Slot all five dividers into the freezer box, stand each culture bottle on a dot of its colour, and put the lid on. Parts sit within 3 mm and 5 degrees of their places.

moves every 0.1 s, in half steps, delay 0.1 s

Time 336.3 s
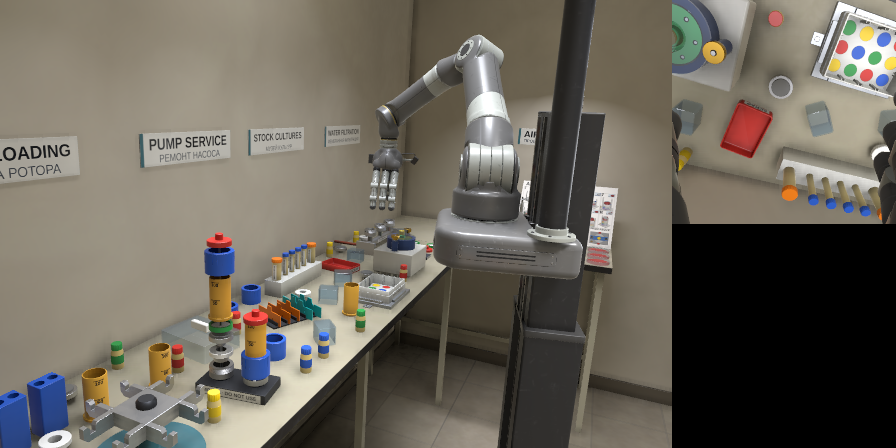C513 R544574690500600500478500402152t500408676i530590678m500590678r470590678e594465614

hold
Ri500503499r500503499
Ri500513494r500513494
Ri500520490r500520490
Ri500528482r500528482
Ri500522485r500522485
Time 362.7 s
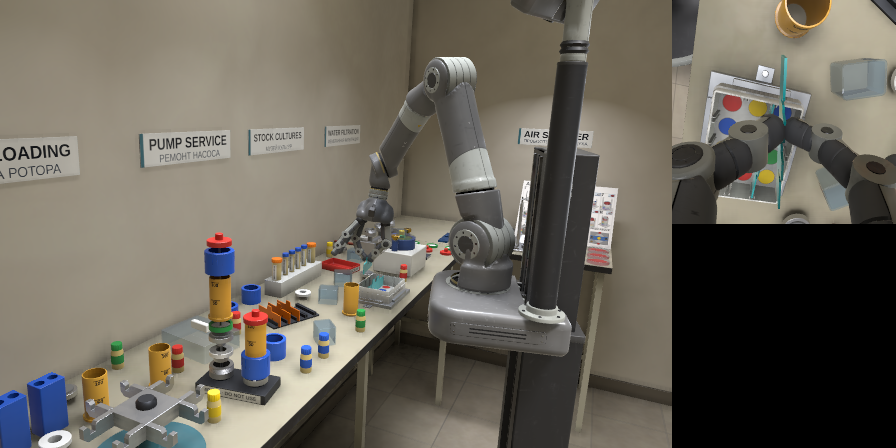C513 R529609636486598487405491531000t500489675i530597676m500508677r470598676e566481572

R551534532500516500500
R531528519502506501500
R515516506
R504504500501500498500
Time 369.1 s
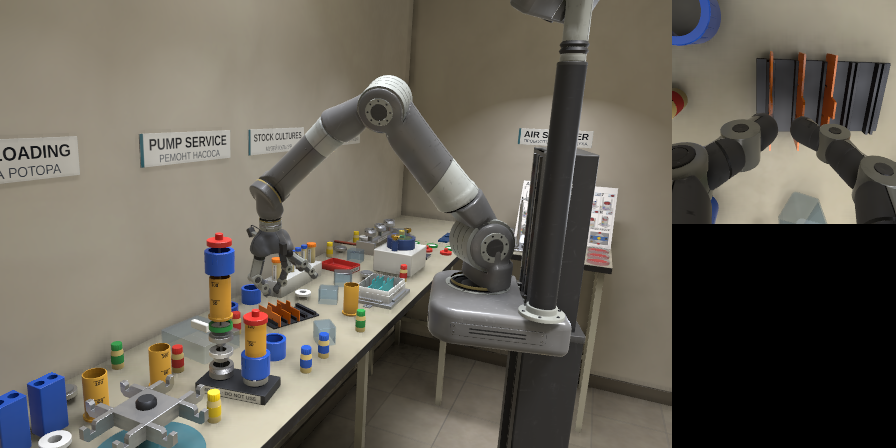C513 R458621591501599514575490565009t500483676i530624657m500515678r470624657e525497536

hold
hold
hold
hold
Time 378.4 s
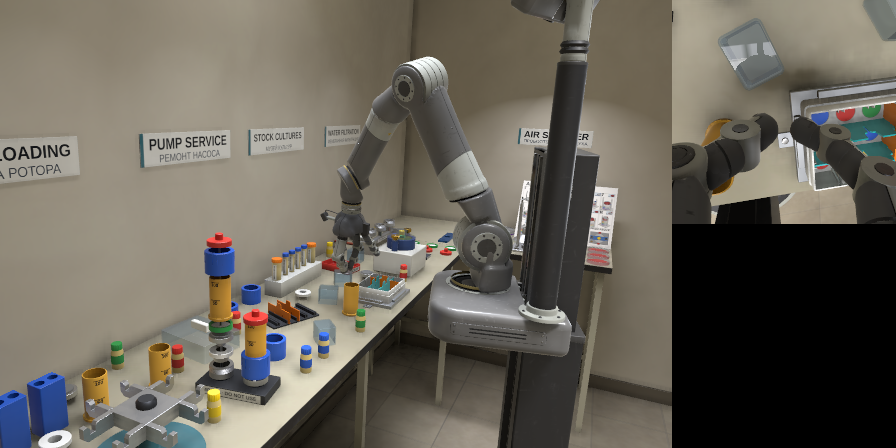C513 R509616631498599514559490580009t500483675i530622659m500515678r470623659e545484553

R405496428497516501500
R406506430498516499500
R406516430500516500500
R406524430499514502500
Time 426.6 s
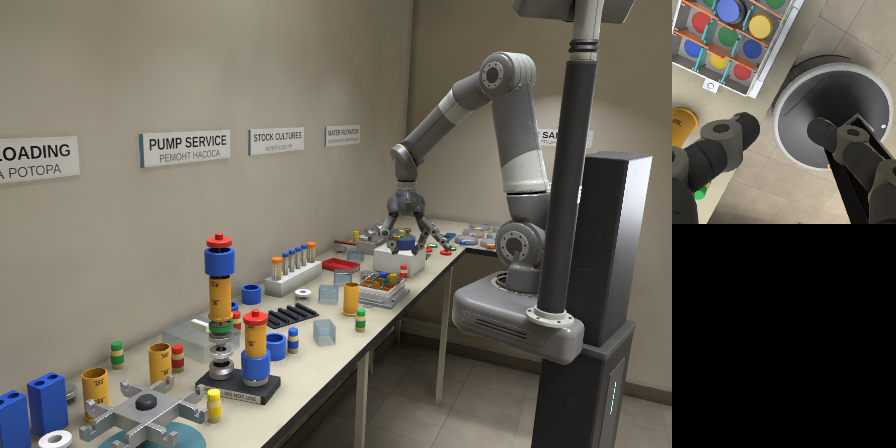C513 R555601633504600500600496497036t500469675i530625657m500528678r470623658e597478563

hold
hold
hold
B499500498
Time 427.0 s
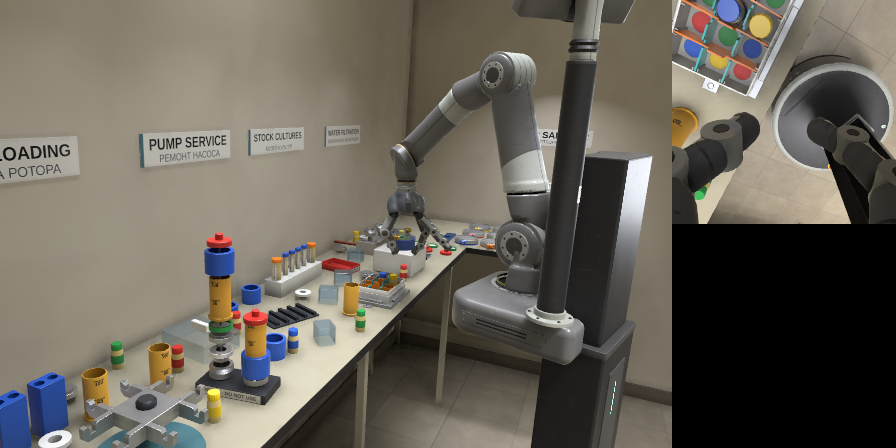C513 R555601632504600500600496497036t500469675i530625657m500528678r470623658e597478563

B494500487
B485500469
R504498500 B477501454
B474501449
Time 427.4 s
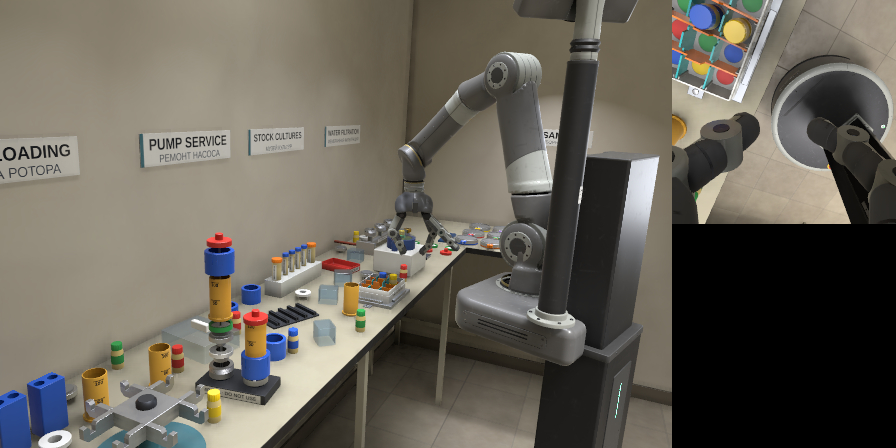C513 R564601633505600500599495491036t500469675i530625657m500528678r470623658e601478562

R502500501 B477501456
B485500471
B495500489
R496500500
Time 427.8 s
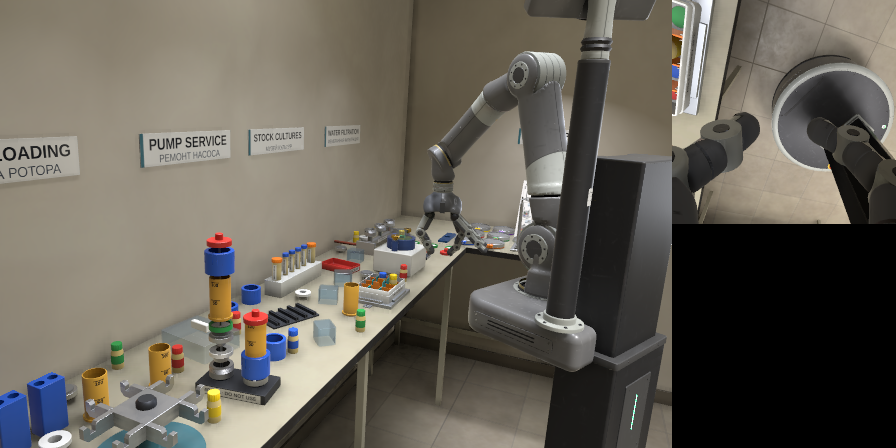C513 R583601633504600499598496479036t500469675i530625657m500528678r470623658e612478558

hold
hold
hold
hold
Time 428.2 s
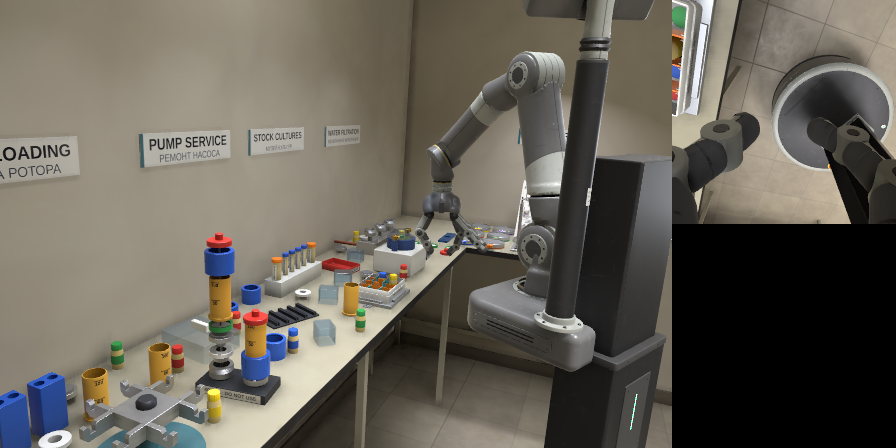C513 R582601633504600499598496480036t500469675i530625657m500528678r470623658e612478558

hold
hold
R500520500
R500542500
R500548500
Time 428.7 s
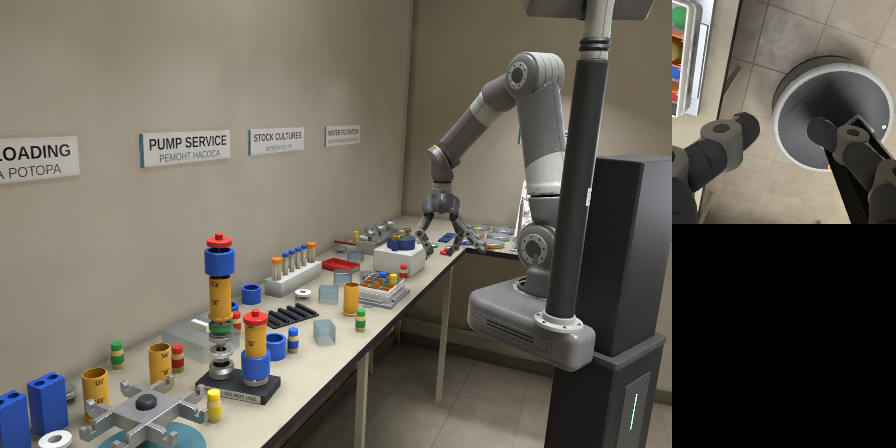C513 R582602633504600499598496480036t500469675i530625657m500528678r470623658e611478559

R500540500
R501522498
hold
hold
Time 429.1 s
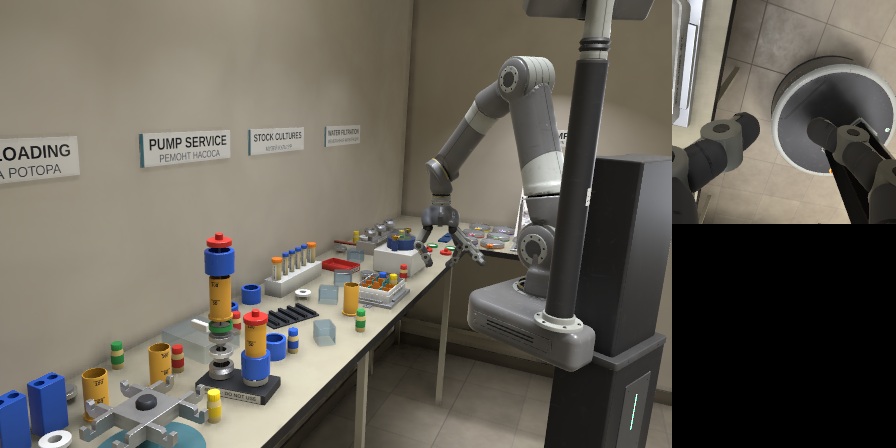C513 R582611633504600499598496480036t500469675i530625657m500528678r470623658e609480563

hold
hold
B503500504
B512500516
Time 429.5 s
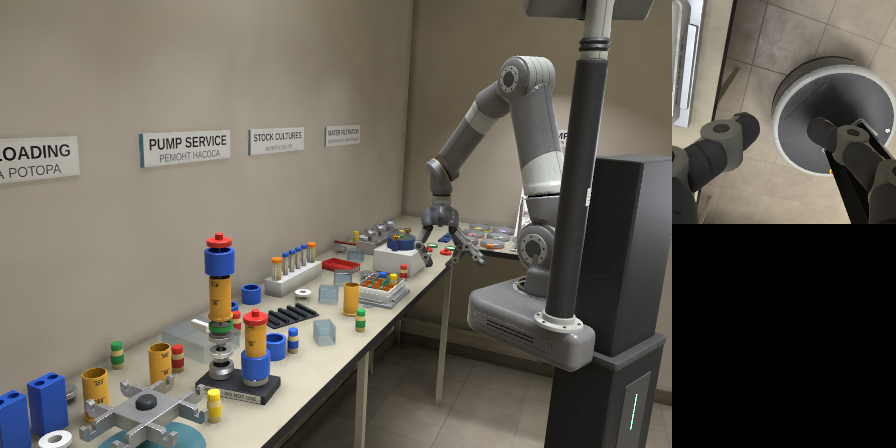C513 R581611633504600499598496480036t500469675i530625657m500528678r470623658e609480563

B525501533
R495502502 B537502549
B544502558
B548503562
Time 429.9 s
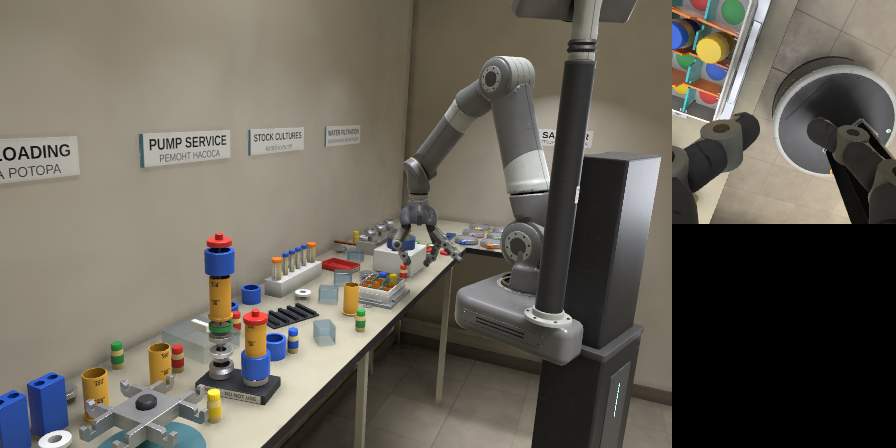C513 R561611636504600500600496491036t500469675i530625657m500528678r470623658e599480568

B548503563
R498500499 B544502557
B535502546
B525501534
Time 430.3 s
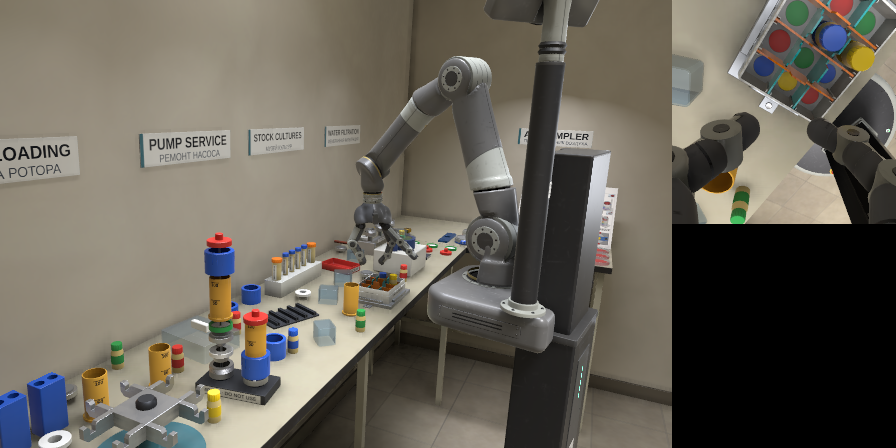C513 R527611636505600500599495510036t500469675i530625657m500528678r470623658e577480576

B512501516
R506500502
hold
hold
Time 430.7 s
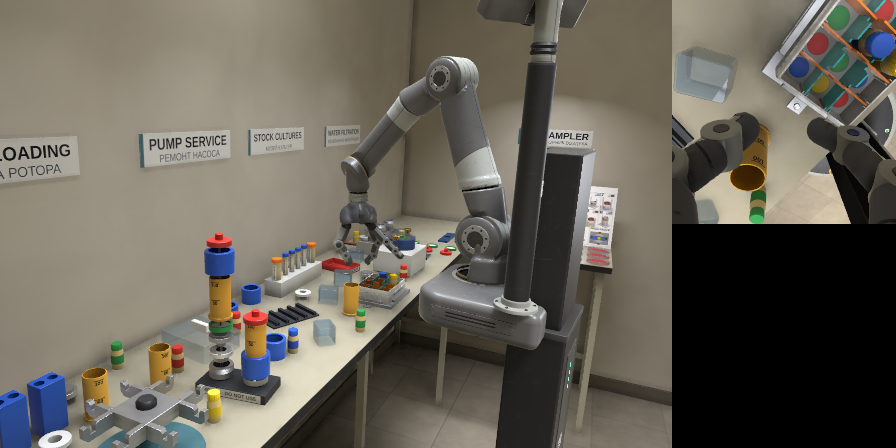C513 R520611635504600501599495514036t500469675i530625657m500528678r470623658e569480578

hold
hold
hold
R499478497500494500500 B500500500
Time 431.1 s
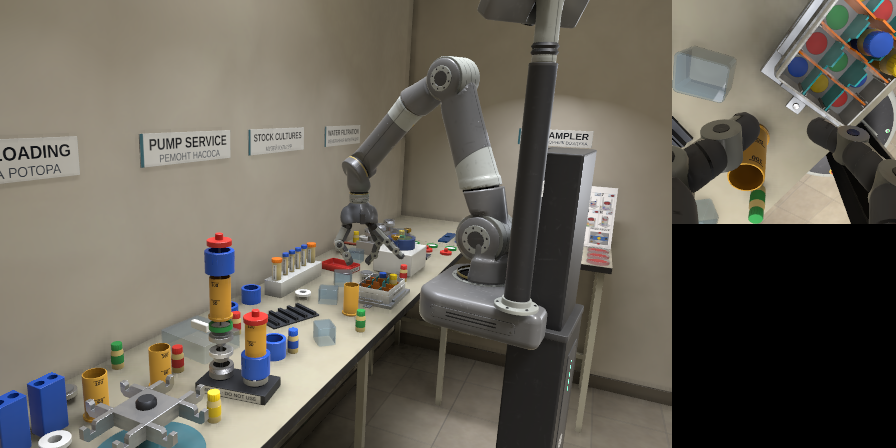C513 R520611635504600501599496514036t500469675i530625657m500528678r470623658e569480578

R495456496502484501500
R490444487506462502500
R483446478508442501500
R478460469509430504500
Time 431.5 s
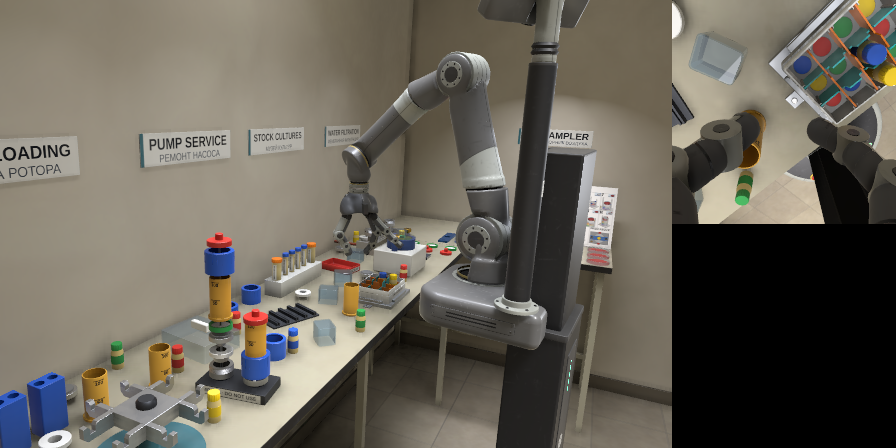C513 R519601633503600504594496535036t500469675i530625657m500528678r470623658e574478574

R473474465510424506500
R472488462510424508500
R473500461507424509500
R476508460504424510500
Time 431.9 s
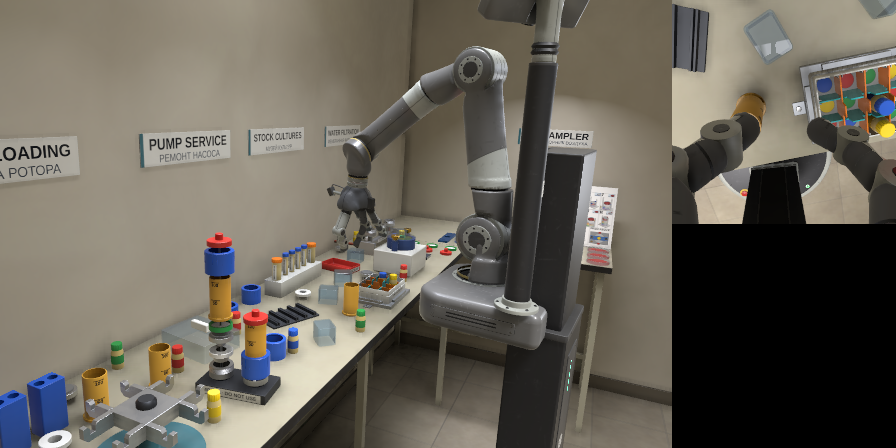C513 R513596625493599511559496580036t500469675i530625657m500528678r470623658e582475566

R478510460504424510500
R481512462502426512500
R484512465500430511500
R491512466500434511500
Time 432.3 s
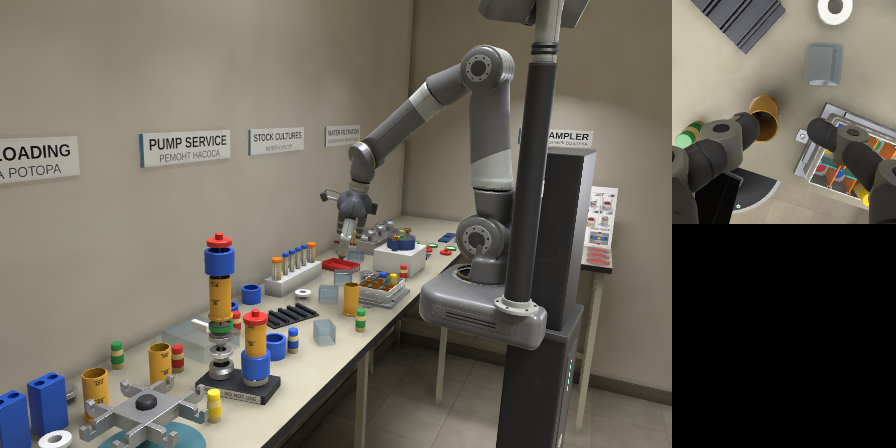C513 R508599616480598505505496600036t500469675i530625657m500528678r470623658e586475563

R495512465497438512500
R499514465496438509500
R504516469494438508500
R509516469494438508500
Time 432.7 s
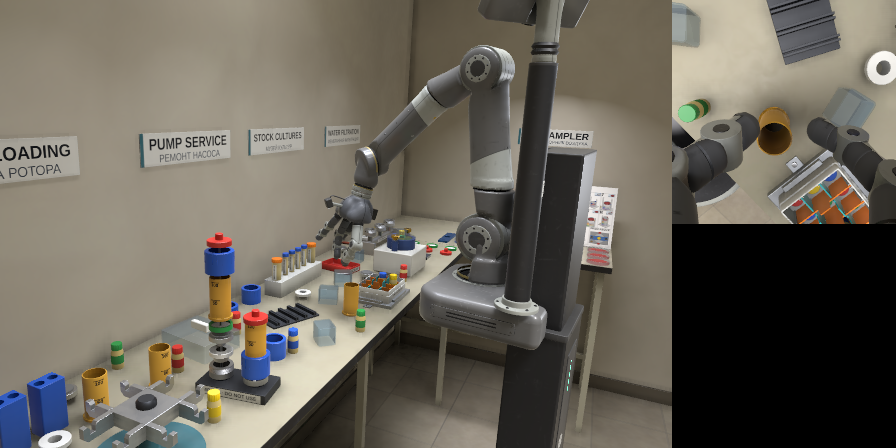C513 R507602608473596492458496590036t500469675i530625657m500528678r470623658e585475563

R513518469492436508500
R516520468492432508500
R516522468491428507500
R517524466489424506500
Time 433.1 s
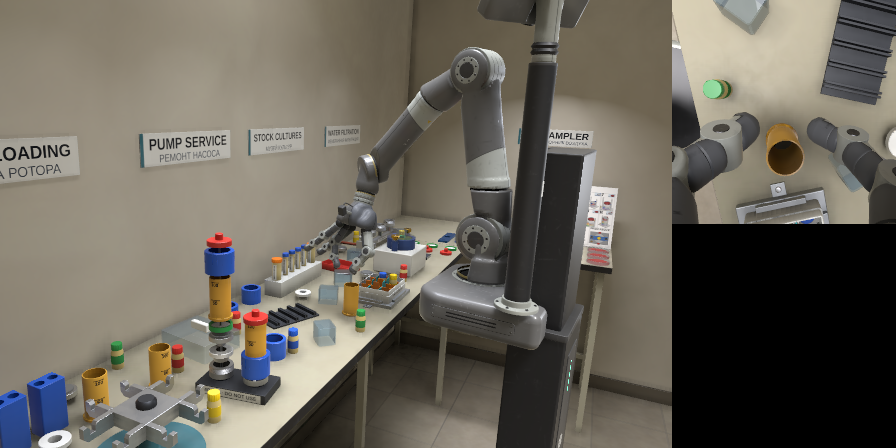C513 R510606601476594474419496558036t500469675i530625657m500528678r470623658e581476567

R517526466488422504500
R518528466488422502500
R522530464488426502500
R524534458489432500500
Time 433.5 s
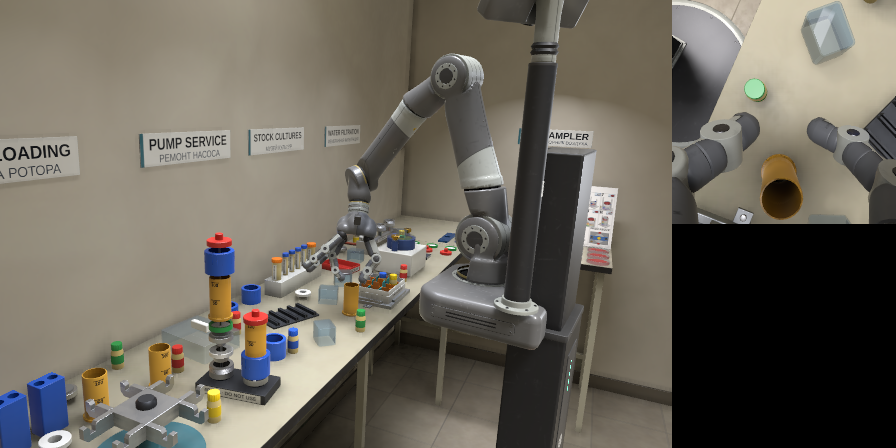C513 R514612592495590457400496503036t500469675i530625657m500528678r470623658e571479576

R523534460492450499500
R522530464494472498500
R517520475498488499500
hold
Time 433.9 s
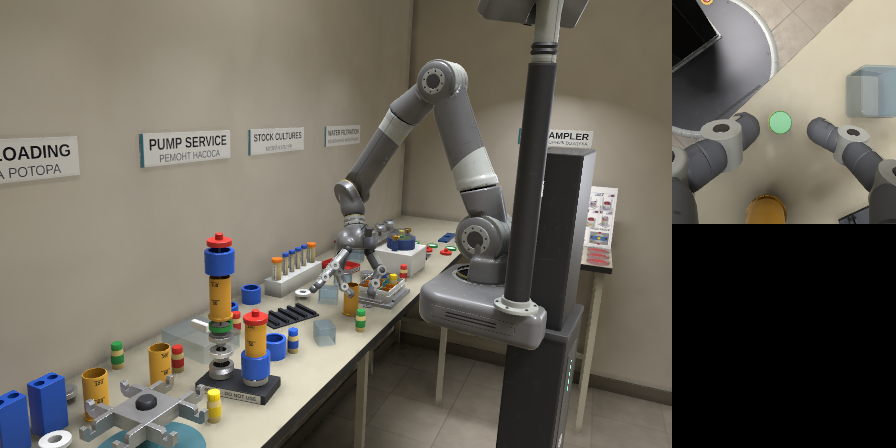C513 R520619584511587453404496471036t500469675i530625657m500528678r470623658e564482581

hold
hold
R498524499
R499548497
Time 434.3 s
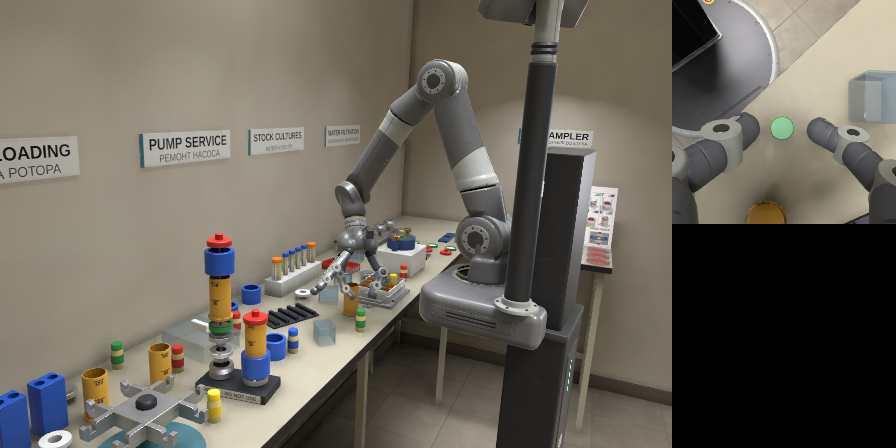C513 R520620583511588453405496470036t500469675i530625657m500528678r470623658e564482581

R499552497
R498544499500500500500
R500524500
R500506500
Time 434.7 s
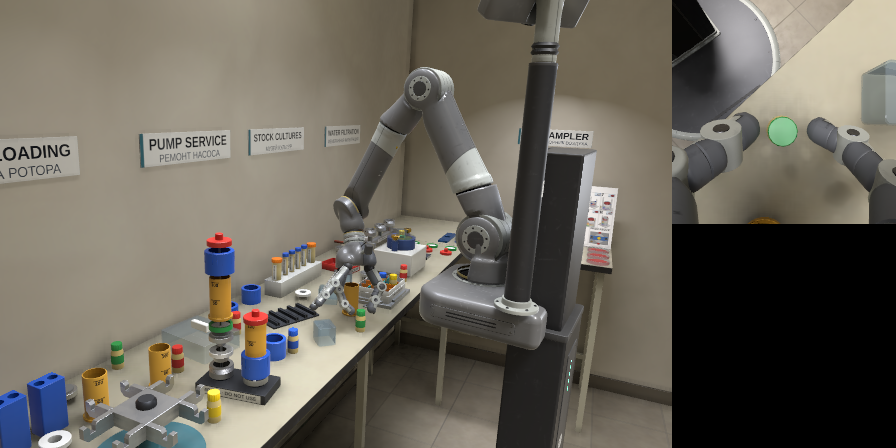C513 R520630583512587452405497470036t500469675i530625657m500528678r470623658e557486586

hold
Rt500503500m500496500
Rt500511500m500490500
Rt500502500i500499500m500496499r500501499
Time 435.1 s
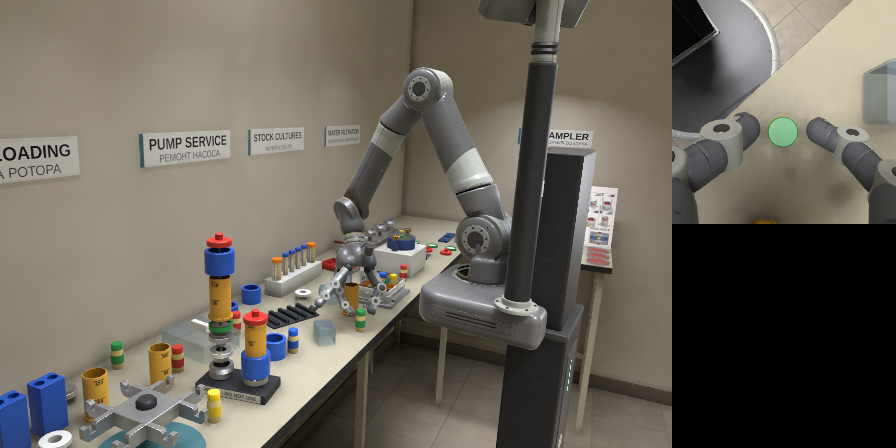C513 R520630583511587453405496470034t500470675i530625657m500527678r470623658e556486587

Rt500501500i500500499m500498500
Rt500504500i500501499m500496500
Rt500504500m500496500r500502498
Rm500496500
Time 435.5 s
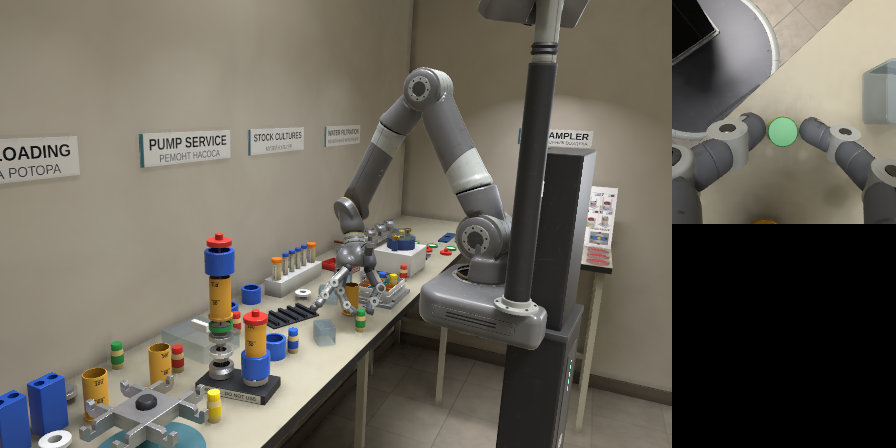C513 R520630583511587453405496470023t500475676i530625656m500521678r470622659e556486587

Rt500501500i500499501m500499500
Rt500503499i500496503m500493498r500501499
Rt500507497i500493506m500488495r500497502
Rt500509497i500493506m500485494r500493506
Ri500492506m500487495r500492506
Rt500509497i500492506m500487495r500494505
